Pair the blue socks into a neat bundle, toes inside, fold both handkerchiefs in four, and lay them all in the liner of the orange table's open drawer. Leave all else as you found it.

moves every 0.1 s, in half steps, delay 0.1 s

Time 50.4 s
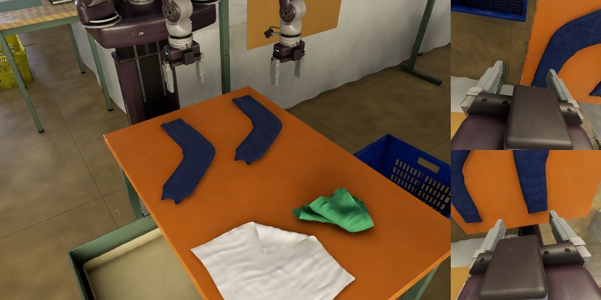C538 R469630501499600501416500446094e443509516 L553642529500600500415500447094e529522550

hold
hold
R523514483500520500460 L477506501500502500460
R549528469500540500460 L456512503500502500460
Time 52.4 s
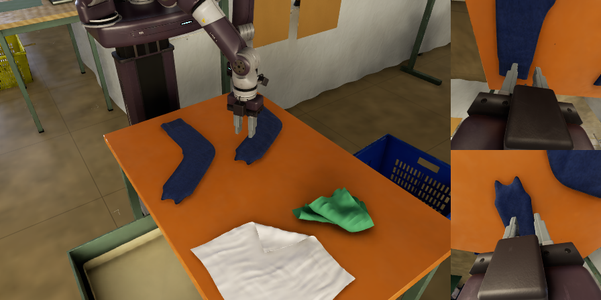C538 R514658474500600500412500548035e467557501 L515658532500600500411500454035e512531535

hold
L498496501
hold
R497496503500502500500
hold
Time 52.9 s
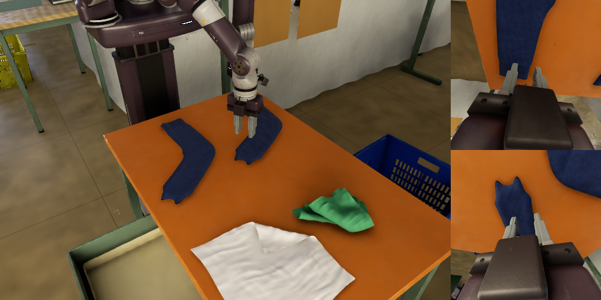C538 R514658474500600500412500548035e467557501 L515658532500600500411500454035e512531535

R497498500
R497510500 L497508500
R497526500 L497526500
R496538501 L497538500
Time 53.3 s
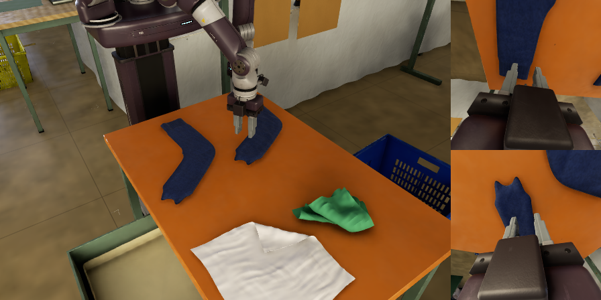C538 R514659474500600500413500549035e467557501 L515658532500600500411500454035e512531535

R494538500 L498538501
R496534501 L498532501
R498526501 L498526501
R498520501 L497522503
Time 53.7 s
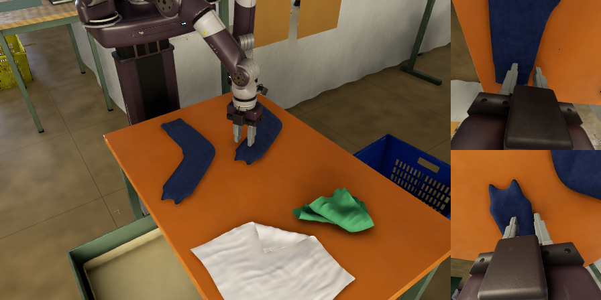C538 R513667474499600500413499549035e468564501 L515666532500600500411500454035e514539532

R497516500 L497516503
R497510500 L498510501
L498510501500502500500
R498506501500502500500
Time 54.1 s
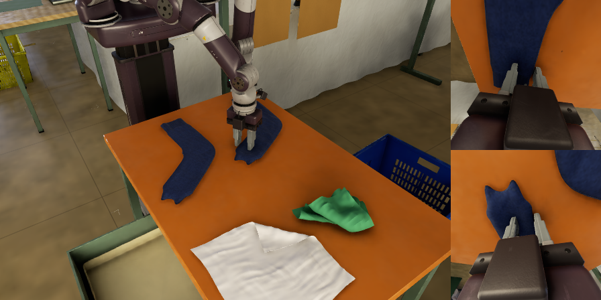C538 R514670474500600500413500549035e468568501 L515669532501600500411501454035e514542531

hold
hold
hold
hold
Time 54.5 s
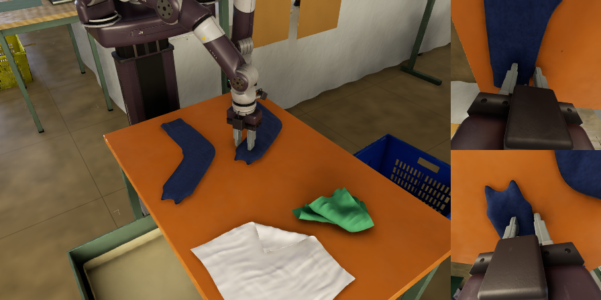C538 R514670474501600500413501550035e468568501 L515669532501600500411501455035e514542531

R497504500501500502466 L498510501500500503465
hold
hold
hold
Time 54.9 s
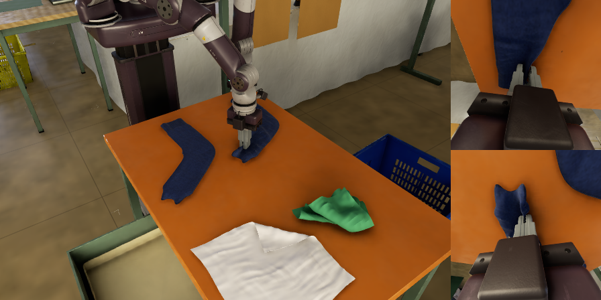C538 R514670473501600500413501550003e467568501 L515669532501600501411501454004e514542531

hold
hold
R488476495 L489478493
R480446486500498500500 L480446486
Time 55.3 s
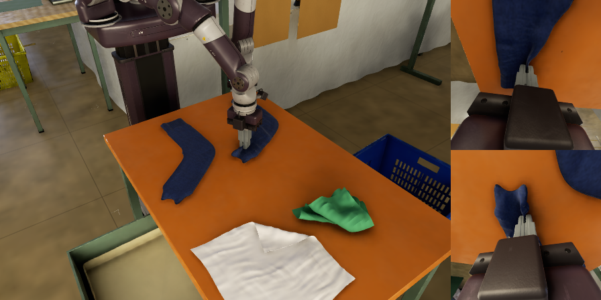C538 R514670473500600500413500550003e468568501 L515669532500600500411501454004e514542531

R474422472 L468422475500498500500
R466418466500496500500 L456416469500494500500
R456428454 L444426456500494500500
R448442442500500503500 L435444445500494500500e432452497
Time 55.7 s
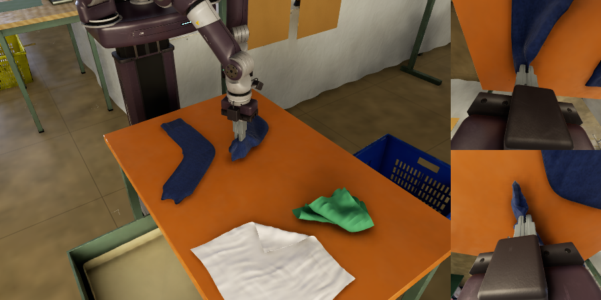C538 R508655467501600500412501548003e463551496 L508654526500600500412500452004e502525532

R443466433500506503500 L427468436501492502500e430480489
R439486428500508500500 L423486431500490500500e432498482
R437496425500510500500 L419496432500490500500e432510476
R436500428498510501500 L419498432500490500500e438514476
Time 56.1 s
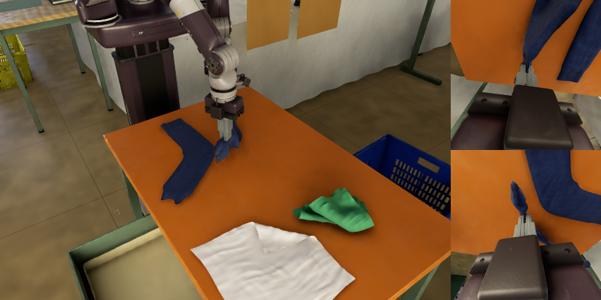C538 R498649455501600500414500551003e457547490 L495648515500600500415500448004e491523530

R433506433498510501500 L417504436498490501500e441520479
R432518442498508501500 L418512441498492501500
R431538459 L420532458498494501500
R431554474 L421552472
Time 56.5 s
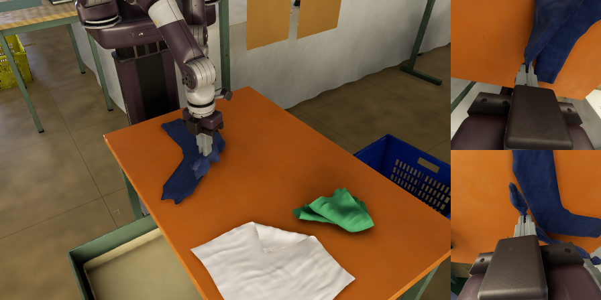C538 R484651441500600501417500556003e449550482 L479649501501600501418501442004e478527526

R432562487 L423564484
R437560493 L428564490
R446548496499502498500 L441554495
R458534496 L453540498
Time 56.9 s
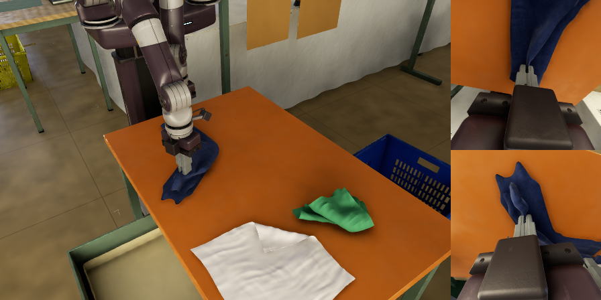C538 R468665436500600500418500557003e441557476 L461663496501600500419501441004e464542521

R477516501 L473520499
hold
hold
hold
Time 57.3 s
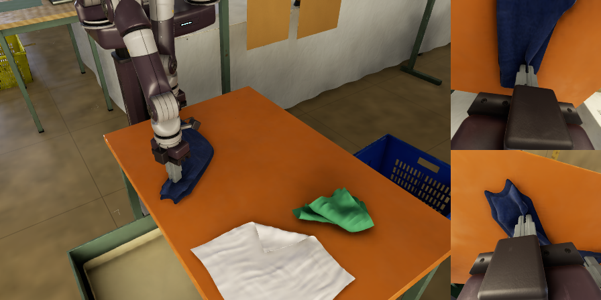C538 R464668436501600500418501557003e440558475 L456667495500600500419500441004e462545521

hold
hold
L500500503
R503498503 L501500504
hold
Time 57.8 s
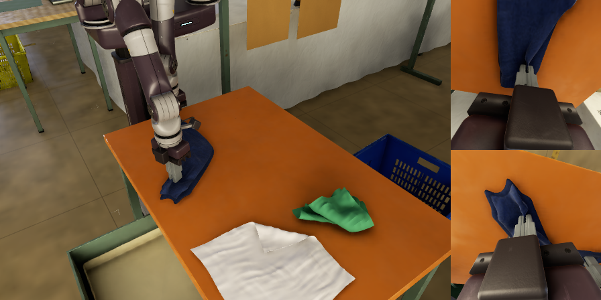C538 R464668436501600500418500557003e440559475 L456667495500600500419500441004e462545521

hold
hold
hold
R500498503500500500532 L500498503500500500526
hold
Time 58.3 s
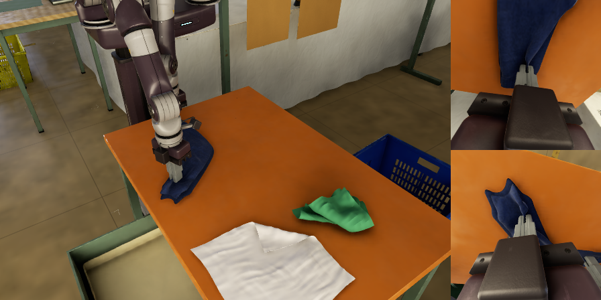C538 R464668436501600500418500557003e440559475 L457667496500600500419500441004e462545521

hold
hold
R500480503498498501500 L501488502
R501450502498496501500 L501470502
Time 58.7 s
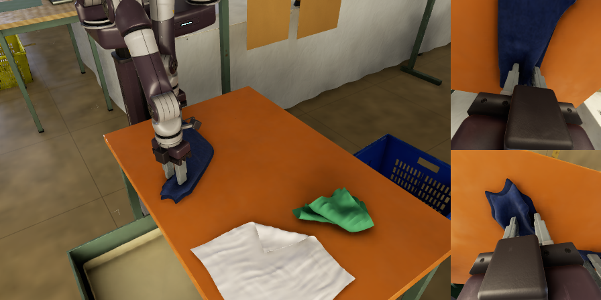C538 R464668436501600500418500557035e440559475 L456667496500600500419500441030e462545521

R502436499500482500500 L504452505
R500446494500460500500 L511442509
R499466490501444502500 L526444515
R502482487501440502500 L544456521
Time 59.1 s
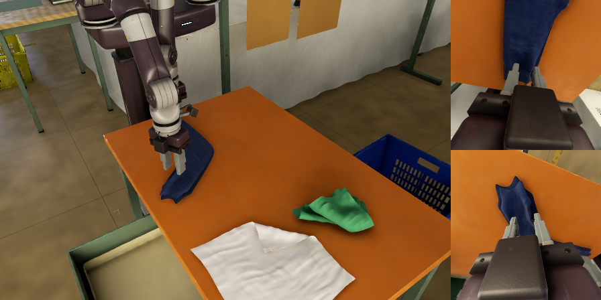C538 R464657435500600500408501540035e439550476 L458657497500600500419500441030e464534524

R502492487500440500500 L557470527501502502500
R501496489500438500500 L564476532500504500500
R501498489498438501500 L565478534
R499498490498440501500 L564480532502502499500
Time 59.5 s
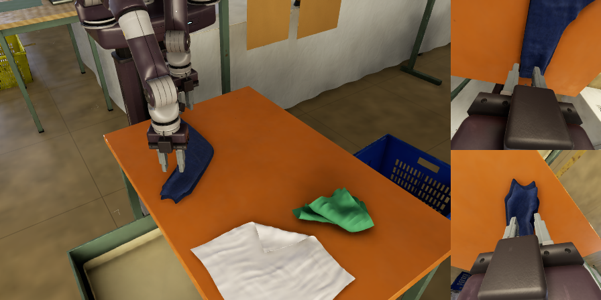C538 R465656432500600501400500496035e439551475 L470651502500600499418499443030e473527527

R500498487500440500500 L564480532502504499500
R500500487500440500500 L564480532
R501500489500438500500 L564480532
R499498490498438501500 L564480532500502500500
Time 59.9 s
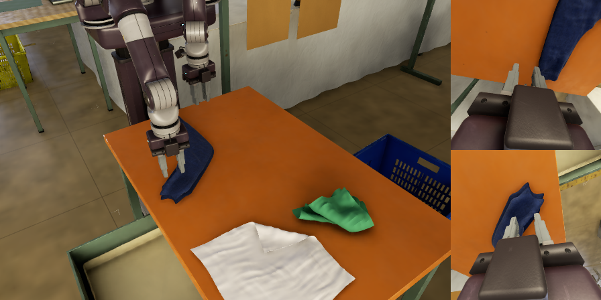C538 R465656429500600501409500458035e438553474 L482647508500600500417500444030e481523529

R501498489497440500500 L563482531500504500500
R501498489499440498500 L559484529
R499500490500438500500 L548486525502502499500
R500498487498438501500 L538488520
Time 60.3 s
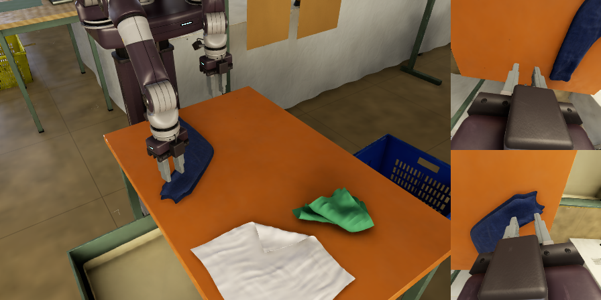C538 R465656426500600500436500423035e438555473 L495644514499600500416499446030e491519533

R499498490498452501500 L524492513
R500498497500476500500 L511496507
L503498503
hold
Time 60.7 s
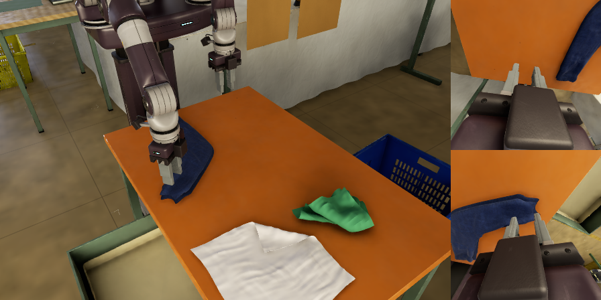C538 R465657424500600500465500406035e438558473 L500642516499600500416500446030e495518535

hold
R497518503504502499515
R497538503509500498500
R497546503509500495500
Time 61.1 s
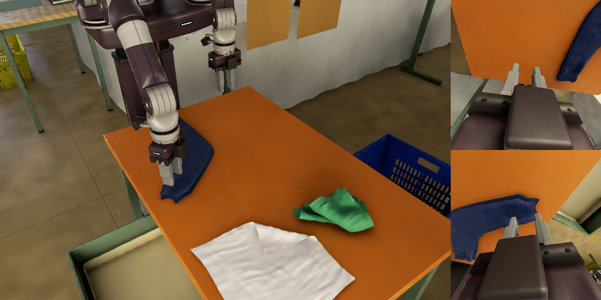C538 R465658424500600502465502406050e438559472 L500642516500600500416500446030e495518535

R498542501507500496500
R500534503 L500498503
R500526503
R500520503
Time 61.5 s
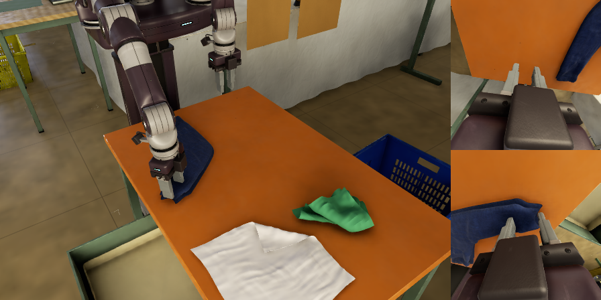C538 R465667424502600507465508407050e436572471 L500642516500600500416500446030e495518535

R500512503
R498508504
hold
hold
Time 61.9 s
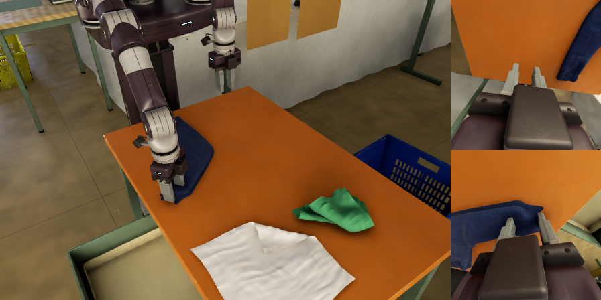C538 R465669424502600506465507407050e436575472 L500642517500600500416500446030e495518535

hold
R498508504502500499490
R498506504502500499490
R498506507501500502490
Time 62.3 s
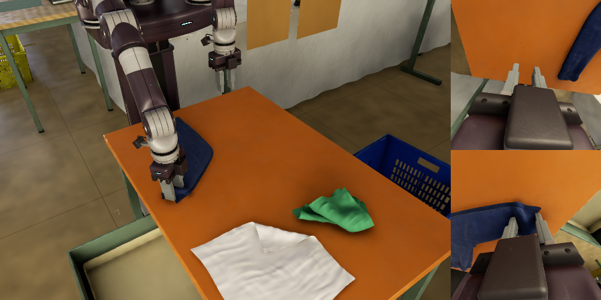C538 R465670424503600506465507407040e436575472 L501642517500600500416500446030e495518535

R498506507501500502490
R498506507501500502490
R497506505503500500490
R498506504501500502490
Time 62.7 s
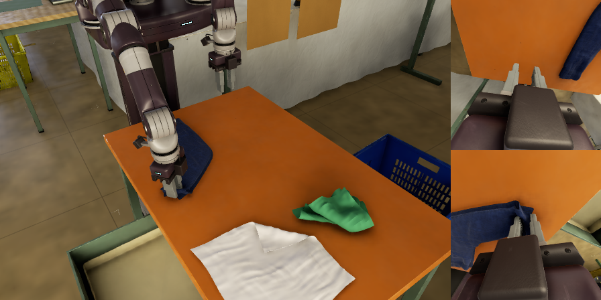C538 R465670424503600507465507407020e436575472 L501642516500600500416500446030e495518535

R498506504500500500490
R498506504500500500491
R497506505500500500495
R497506505500500500495
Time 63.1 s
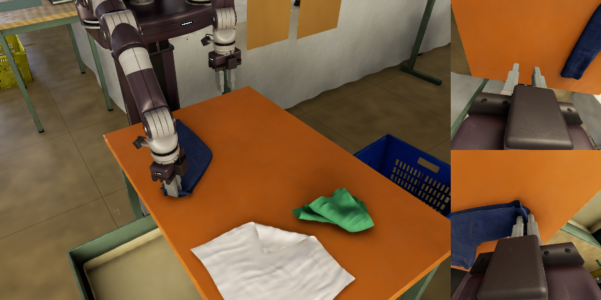C538 R465670424503600507465507407006e436575471 L501642516500600500416500446030e495518535

hold
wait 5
R497504505
R501492510497500503500
R505468522491500505490
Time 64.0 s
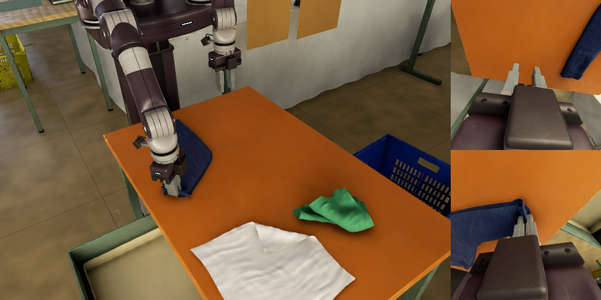C538 R465669424503600507465507407006e436574471 L501642516500600500416500446030e495518535

R513446537490500506500
R517434551490500506500
R523444564488500505500
R527460572487500506500
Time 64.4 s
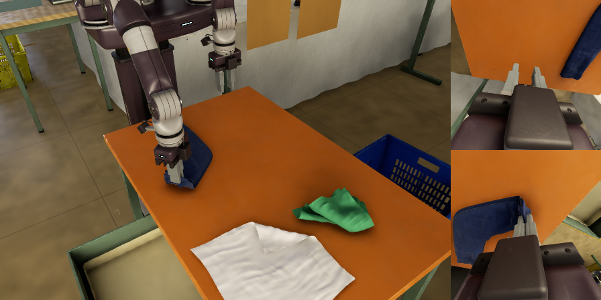C538 R468659432499600498465498406006e441552477 L500642516500600501416500446030e495518535

R526480575484500509500
R526498575479500510500
R525516570475500511500
R523530562471500512500
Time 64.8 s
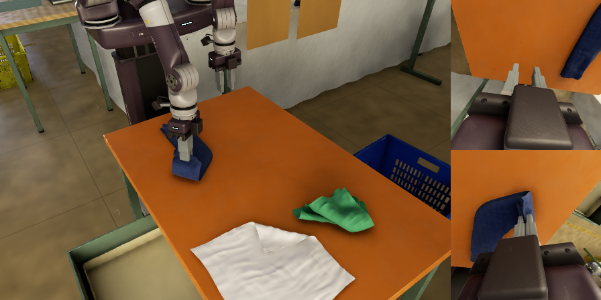C538 R473656445494599487465486407005e448545486 L501642516500600501416500446030e495518535

R520538548469500510500
R516538534474500506500
R508528519480500504500
R502512509
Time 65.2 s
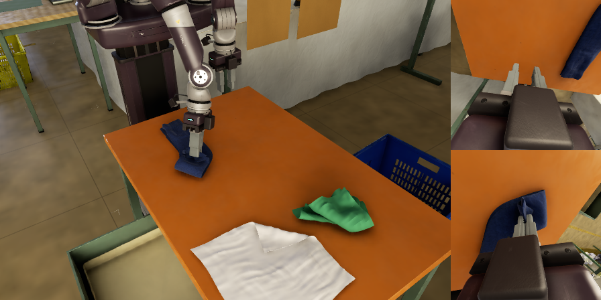C538 R477665456487593466468463413005e456552499 L501642516500600500416500446030e495518535

hold
hold
hold
hold
hold
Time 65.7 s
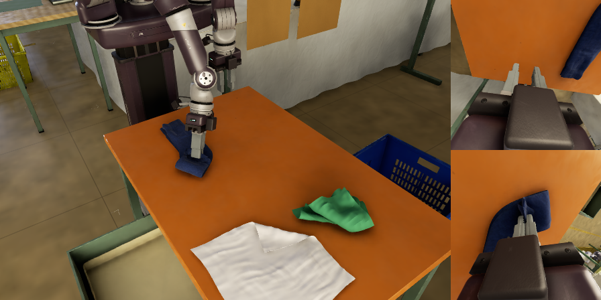C538 R477665456486592464468461414005e456553499 L501642516500600500416500446030e495518535

R496500501
hold
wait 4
R498498501500500500517
hold
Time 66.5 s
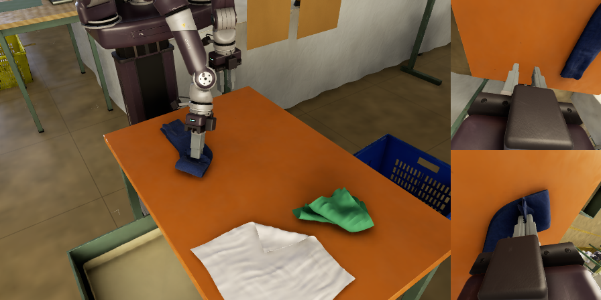C538 R477666456486592464468461414005e456553499 L501642516500600500416500446030e495518535

hold
hold
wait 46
R501482507
R506452519503500500500
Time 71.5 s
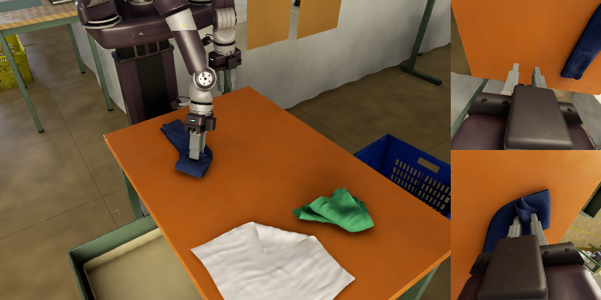C538 R477666456486592464468461414022e456553499 L501642516500600500416500446030e495518535

R507430520516498497500
R501422510532494491500
R490444485543488489500
R480482454548478488500
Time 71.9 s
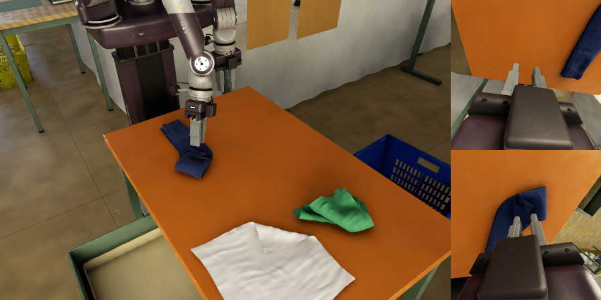C538 R478654459490596473468471409022e454540498 L501642517500600500416500446030e495518535

R478516440539476488500
R481526440522484489500
R486520462509492495500
R493508485
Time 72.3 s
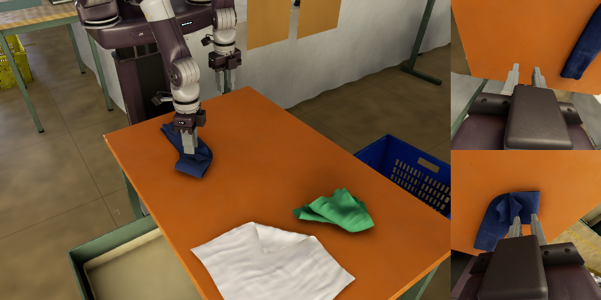C538 R475654448499600499480499402022e447543484 L501642516500600500416500446030e495518535

R497500500
hold
hold
hold
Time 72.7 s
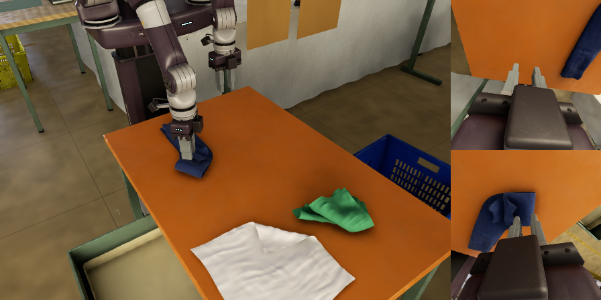C538 R474655446500600500481500402022e446545482 L501642517500600500416500446030e495518535

R500520503503510497523
R498540504506522498500
R498546504506522498500
R498540504504516499500
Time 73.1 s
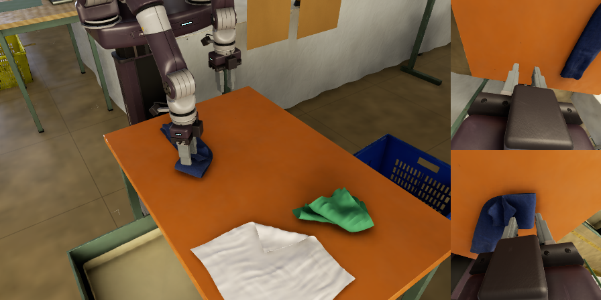C538 R473661446501600503472503404045e446551480 L501642516500600500416500446030e495518535

R498534504503510500500
R500528503502504499500
R500522503
R498516501
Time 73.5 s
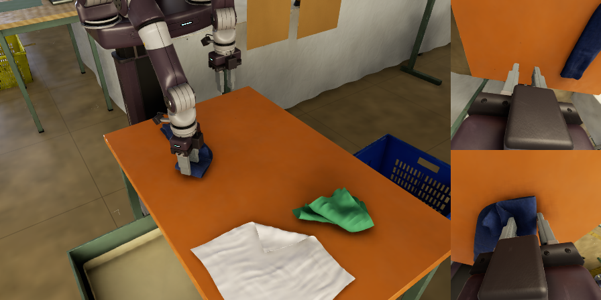C538 R473668447501600505466505406045e446557479 L501642516500600500416500446030e495518535

hold
R500510503
hold
hold
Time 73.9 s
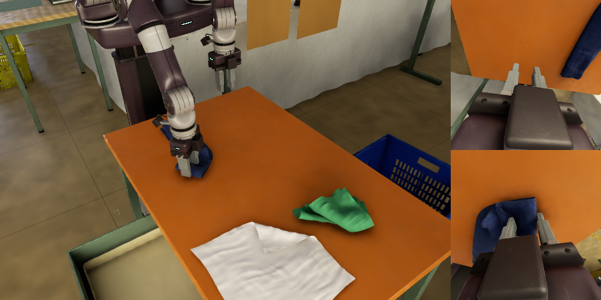C538 R473669447502600506466506406045e446558479 L500642517500600500416500446030e495518535

R497508503498500501490
R497508503498500501490
R498508501497500503490
R498508501497500503490
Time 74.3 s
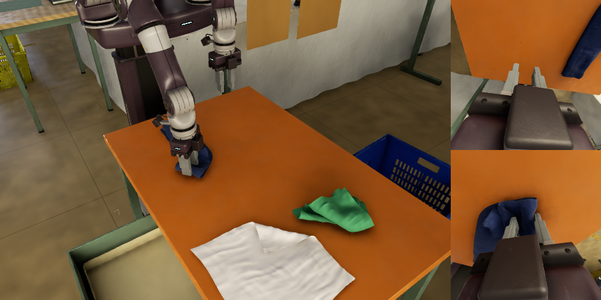C538 R474669447502600506467506406027e446558479 L501642517500600500416500446030e495518535

R498510501498500501490
R498510501497500500490
R496510501497500500491
R496510501498500501491
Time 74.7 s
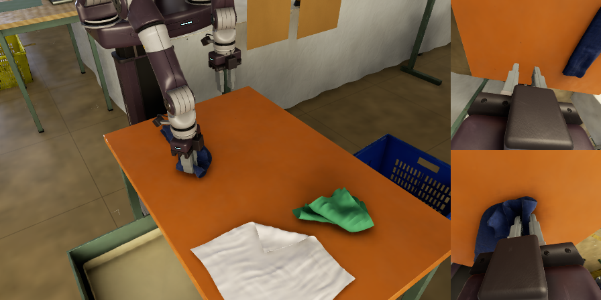C538 R474668447502600505467506406010e446558479 L501642517500600500416500446030e495518535

R497510503498500501495
R497510503498500501495
hold
hold
hold
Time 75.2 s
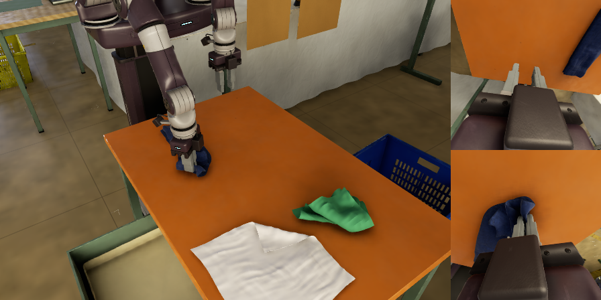C538 R474668447502600505466506406008e446558479 L501642517500600500416500446030e495518535

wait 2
R497508503
R495504504
R495482512495494504500
R492456525491488505500
R493440538490478501500
R492438543492472499500
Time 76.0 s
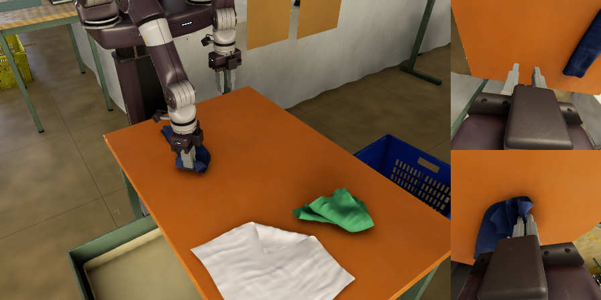C538 R473664449501600502470502405007e446552481 L501642516500600501416500446030e495518535

R491448545492466496500
R491462545492466496500
R492474543490468495500
R492482541488468492500
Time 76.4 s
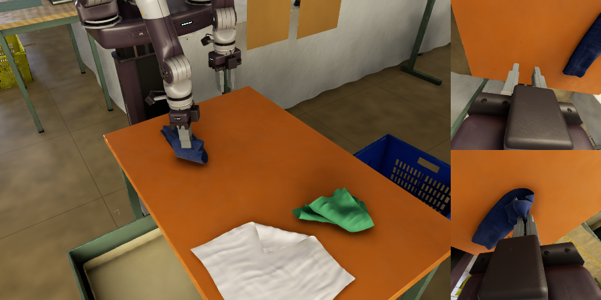C538 R471654458503600496492496400007e445537488 L500642517500600500416500446030e495518535

R491488539487468490500
R491494539485470492500
R493500538484470493500
R494504534482470491500
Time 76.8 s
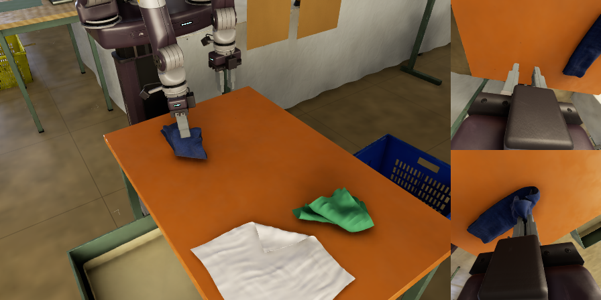C538 R470651466511599488514486402007e444531493 L501642516500600500416500446030e495518535

R496510532482472489500
R496514532480474488500
R495518531478476487500
R494522526477478485500
